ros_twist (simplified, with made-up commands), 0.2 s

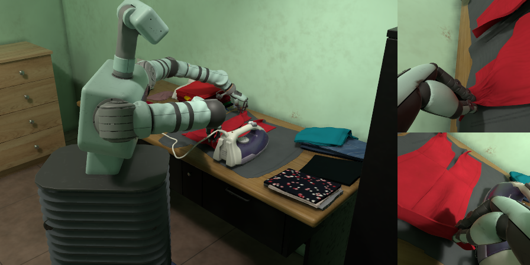R 352 285 53, -16 14 -98, 86 50 -7, 0, tips 12 36 105, 19 44 106, 4 40 105. L 513 669 31, 11 22 -97, -98 18 -7, 0, tips 13 -30 105, 19 -42 106, 4 -39 104. Camera 331 -1213 788, -2 91 -42, 100 2 -1

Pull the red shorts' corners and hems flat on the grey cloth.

right_twist: {linear: {x: 0.000, y: 0.000, z: 0.000}, angular: {x: 0.00, y: 0.00, z: 0.00}}
right_gripper: {position: 0.000}
right_thumb: {thumb_x: 0.000, thumb_y: 0.000, thumb_z: 0.000}
right_index: {index_x: 0.000, index_y: 0.000, index_z: 0.000}
right_middle: {middle_x: 0.000, middle_y: 0.000, middle_z: 0.000}
left_twist: {linear: {x: -0.011, y: 0.010, z: -0.030}, angular: {x: 0.00, y: 0.00, z: 0.00}}
left_gripper: {position: 0.000}
left_thumb: {thumb_x: 0.000, thumb_y: 0.000, thumb_z: 0.000}
left_index: {index_x: 0.000, index_y: 0.000, index_z: 0.000}
left_middle: {middle_x: 0.000, middle_y: 0.000, middle_z: 0.000}
